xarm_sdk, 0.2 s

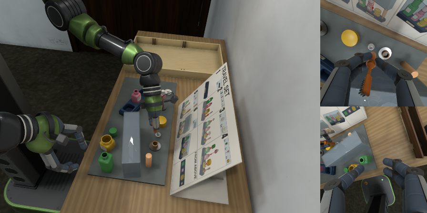R 419 -278 205, 41 12 -90, -21 -95 -22, 40, tips 0 -29 146, 12 28 147, -12 28 146. L 600 -52 93, 7 2 -100, 29 -96 0, 5, tips 0 10 145, 12 -11 146, -12 -13 147. Base. Camera 653 -554 713, -5 69 -72, 99 13 5
right.set_servo_cartesian([418.9, -278.3, 204.7, -166.5, -21.6, -17.4])
right.set_gripper_position(267)
right.move_thumb(0.0, -28.9, 145.5)
right.move_index(11.5, 27.9, 146.5)
right.move_middle(-11.5, 27.7, 146.4)
left.set_servo_cartesian([599.6, -52.4, 93.5, 179.9, -4.4, 16.7])
left.set_gripper_position(36)
left.move_thumb(0.0, 10.4, 145.5)
left.move_index(11.5, -11.1, 146.3)
left.move_middle(-11.5, -13.1, 146.8)
base.move(0.0, 0.0, 0.0)

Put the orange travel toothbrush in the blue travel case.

right.set_servo_cartesian([419.1, -278.1, 204.6, -166.5, -21.6, -17.4])
right.set_gripper_position(265)
right.move_index(11.5, 28.3, 146.5)
right.move_middle(-11.5, 27.1, 146.4)
left.set_servo_cartesian([590.8, -12.4, 100.6, 180.6, -11.2, -10.5])
left.set_gripper_position(0)
left.move_thumb(0.0, 2.3, 142.3)
left.move_index(11.5, -6.0, 144.6)
left.move_middle(-11.5, -5.2, 144.2)
